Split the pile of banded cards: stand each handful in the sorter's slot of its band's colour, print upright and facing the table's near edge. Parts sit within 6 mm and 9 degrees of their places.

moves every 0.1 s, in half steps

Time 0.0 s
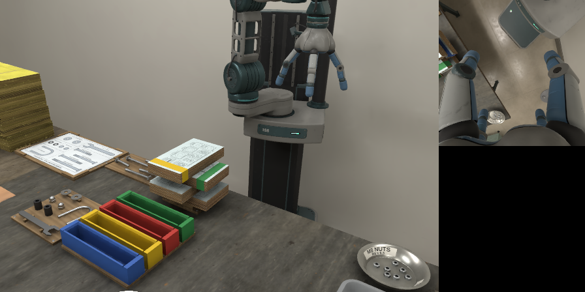C525 R569579527500600500597500474160t500407658i593500658m500593658r407500658e525523582

hold
Ri503500499r497500499
Ri511500495r489500495
Ri518500490r482500490
Ri521500487r479500487
hold
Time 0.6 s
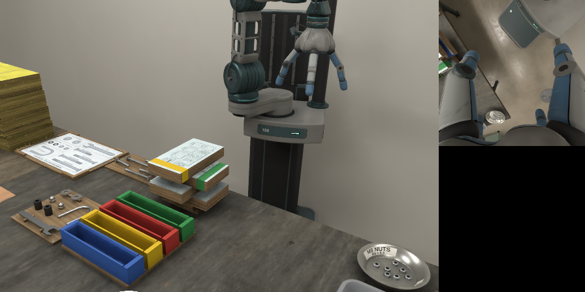C525 R569579527500600500597500474160t500407658i611500648m500593658r389500648e524523582

Ri513500491r487500491
Ri508500494r492500494
Ri507500494r493500494
Ri504500496r496500496
R500494500
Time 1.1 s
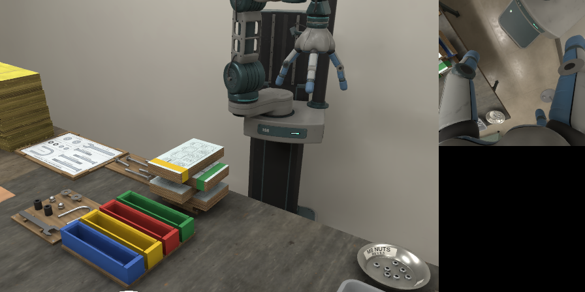C525 R569579527500600500597500474160t500407658i623500639m500593658r377500639e524523582

R500480500e500482500
R500464500e500464500
R500450500e500454500
R500446500e500454500
R500446500e500454500
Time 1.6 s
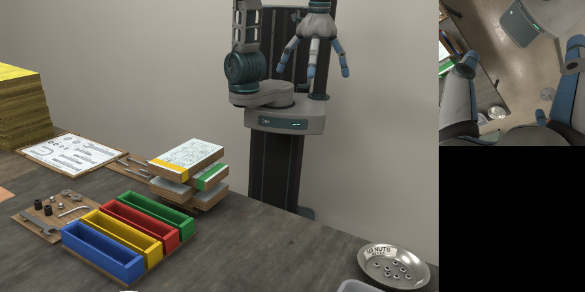C525 R569568527500600499597500474160t500407658i624500638m500593658r376500638e524514582

R500454500e500454500
R500468500e501458498
hold
hold
hold
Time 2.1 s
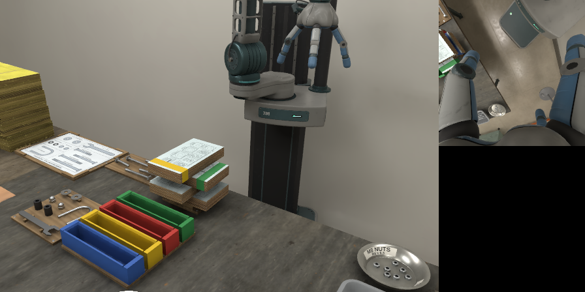C525 R569562527500600500597500474160t500407658i624500638m500593658r376500638e525506582

hold
hold
B501500499
B509500496
B522500490
B535499483
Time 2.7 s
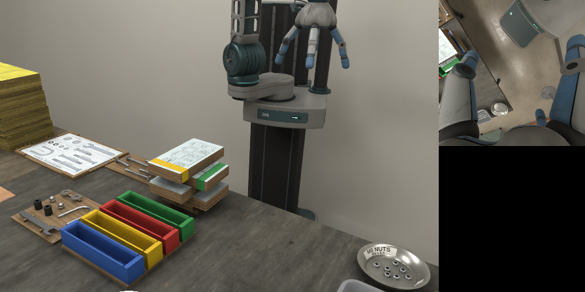C525 R566562521500600500596500472160t500407658i624500638m500593658r376500638e523506578

B546499478
B554499476
B559499474
B559498473
B555499475
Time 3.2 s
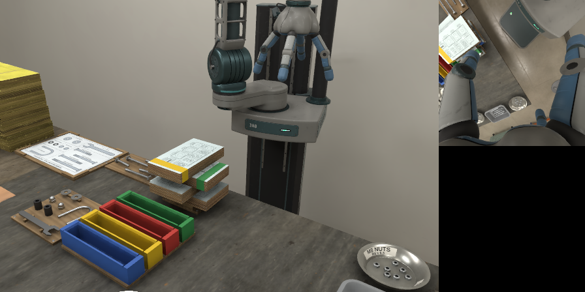C525 R546563491500600500593500463160t500407658i624500638m500593658r376500638e510506554

B547499480
B536499484
B523500489
B510500497
hold
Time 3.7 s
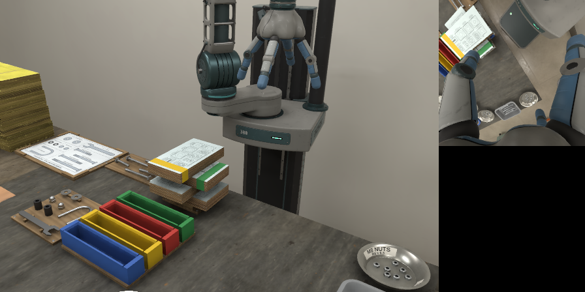C525 R536563479500600500591500459160t500407658i624500638m500593658r376500638e501506540

hold
hold
hold
hold
hold
R499516504507502504500t500512500m500488500
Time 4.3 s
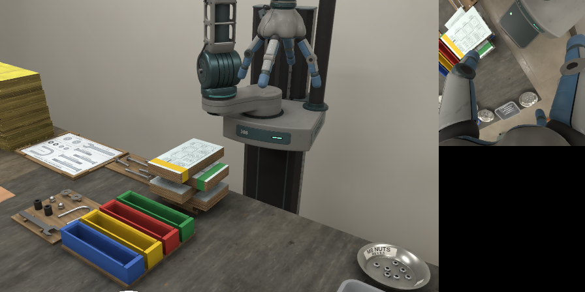C525 R537562479500600500591500459160t500407658i624500638m500593658r376500638e502506540

R499534507515506507500
R499558510524510512500t500511500m500489500
R497578516530512518500t500510499m500490499
R493594520536514523500t500511500m500490500
R490600523537512527500t500511500m500489500
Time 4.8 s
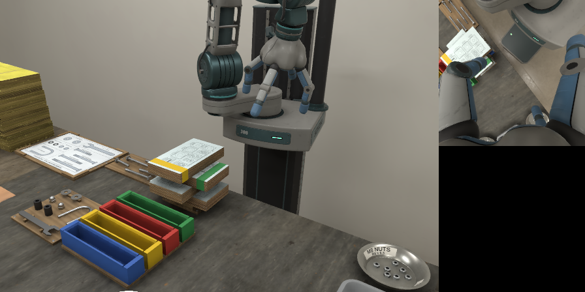C525 R535579483488597523586522453132t500425658i624500638m500576658r376500638e507507529

R489592522532510527500t500512500m500489500
R490580521525506527500t500511500m500489500
R489572519519502524500t500511500m500489500
R486570517515496526500t500512500m500489500
R480566514512492532500t500512500m500489500
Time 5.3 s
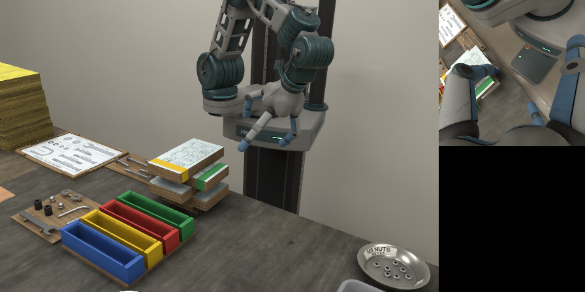C525 R531601489468583545575552458100t500442658i624500638m500561658r376500638e520513514

R474562515511488539500t500512500m500489500
R468560512512482545500t500512500m500488500
R464554508511478549500t500512500m500488500
R462544504509474550500t500513500m500487500
R462536501508472549500t500513500m500487500
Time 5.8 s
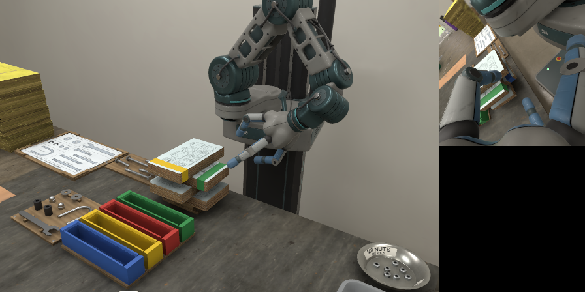C525 R521615492432558546553581476064t500461658i624500638m500544658r376500638e545523498

R462528499509470548500t500506500m500487500
R463522497509472545500m500498499
R473514495508478536500t500508497i499500501m500489496r501500501
R480508496506484524500t500502500i501500500m500495500r499500500
R489504498502492513500t500507498i499500501m500488497r501500501
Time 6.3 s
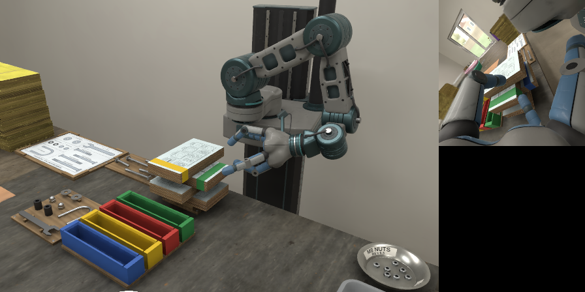C525 R512619491409526532525597492039t500472656i624500638m500530656r376500638e568540491

Rt500511496i495500504m500481493r505500504
R500500500500498500500t500498501i501500500m500501501r499500500
hold
hold
R488510508i501500499r499500499
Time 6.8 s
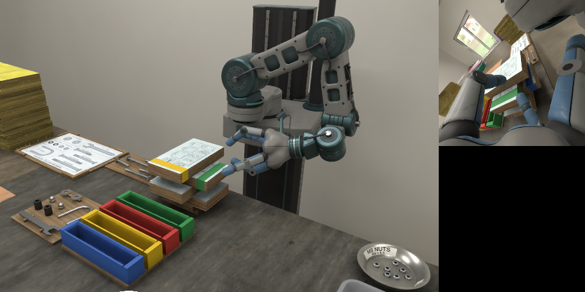C525 R512619491408524530523597492038t500471658i624500638m500528657r376500638e569541491

R474518517t500499500
R466520524
R466518524
R470514522
R473508519500500497500e475498510
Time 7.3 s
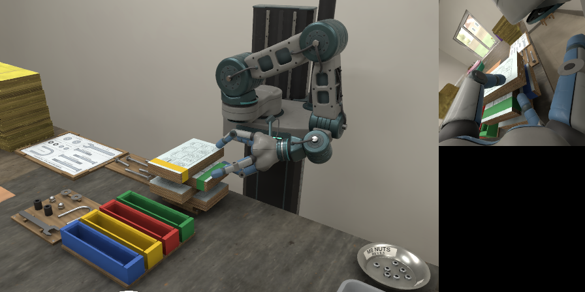C525 R504624496408524530522597492040t500470658i624500638m500529657r376500638e565543493

R474502517e474496509
R477500514502500501500t500505500m500495500e483498507
R488498508505500510500
R502498501509500521500t500505500m500495500
R508498497513500525500t500505500m500495500
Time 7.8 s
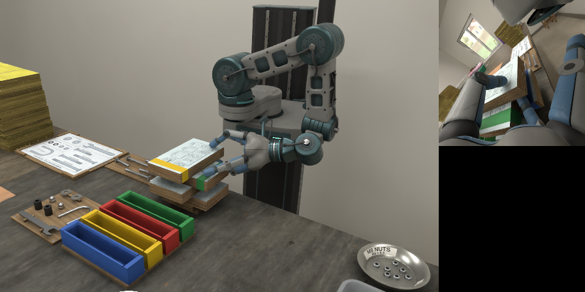C525 R500623499406517531516599496032t500475658i624500638m500525658r376500638e566547493

R507500495513500522500t500505500m500499500
R501498498508500512500t500505500m500501500
R500498500t500504498m500493497r501500501
R500496500t500511494i495500504m500478490r505500504
Rt500518489i493500506m500465480r507500506
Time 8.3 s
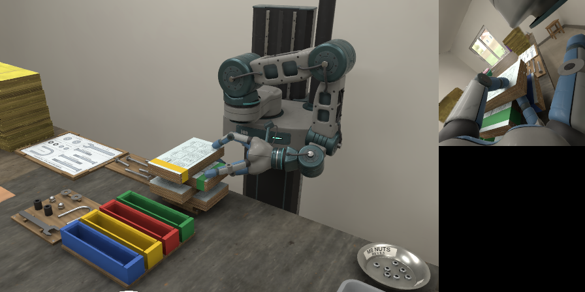C525 R501623498405505532506600502026t500479657i624500638m500525658r376500638e572554490

Rt500521487m500464477
Rt500521488i493500505m500465478r507500505
Ri493500505r507500505
Ri493500505r507500505
Ri493500505r507500505
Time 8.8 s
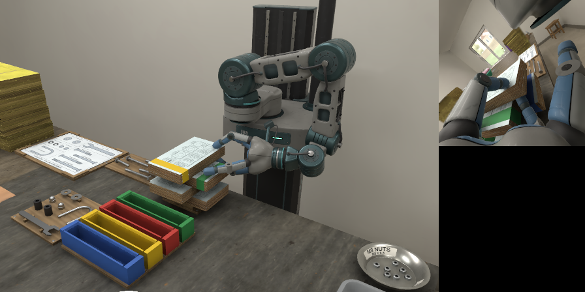C525 R501623498405506531507600502023t500480656i613500647m500522657r387500647e572554490

R502494501499500502500i493500505r507500505
R506486502495502503500i493500504r507500504
R523478501483504501500i493500504r507500504
R545472497470508501500i492500504r507500504
R562464493459512499500i493500504r508500504
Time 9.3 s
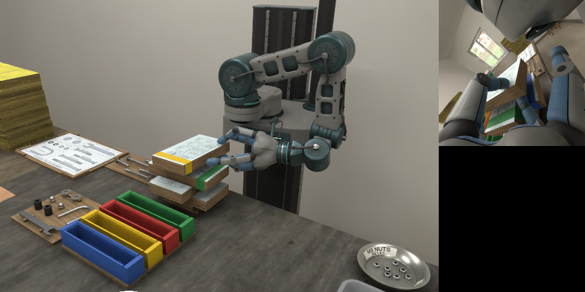C525 R506619498406509533506599490023t500480656i603500653m500522657r397500653e571548492

R571458488453514494500
R570454484452516488500
R564452478455516482500
R553456466456512478500
R536460455458510472500
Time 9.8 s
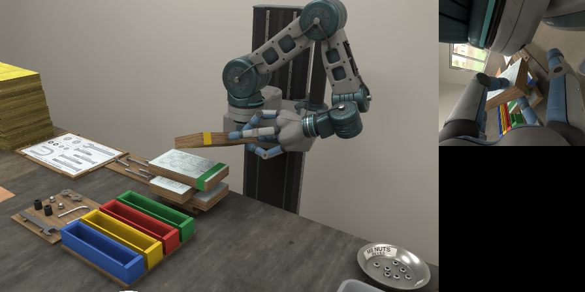C525 R523608493415537536515584449023t500480656i598500656m500522657r403500656e564529498

R520462440460508470500
R503464426460506470500
R488468413460508470500
R469474404458512472500
R450482399460520476500
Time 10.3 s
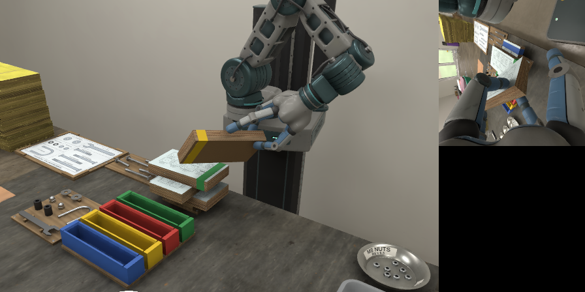C525 R524600472433571523529553420023t500480656i598500656m500522657r403500656e545516501

R437494398462528480500
R425506403466534484500
R413514411469538487500
R404520422471542491500
R396524431474544493500
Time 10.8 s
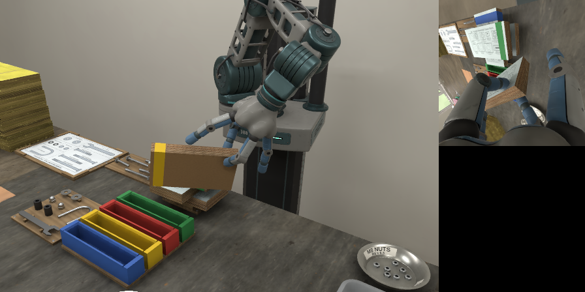C525 R504601448451585518504523403023t500480656i598500656m500522657r403500656e529518494

R392526438474544496500
R388528446476544498500
R387526450474544499500
R387526453474544499500
R395524457476540498500
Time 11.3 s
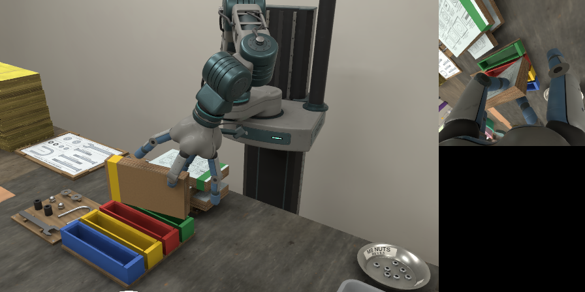C525 R478607435460590517468504405023t500480656i598500656m500522657r403500656e513525484

R409520464479534497500e439538482
R431518472483526498500e452532488
R455520485487518500500
R477518490493510499500
hold
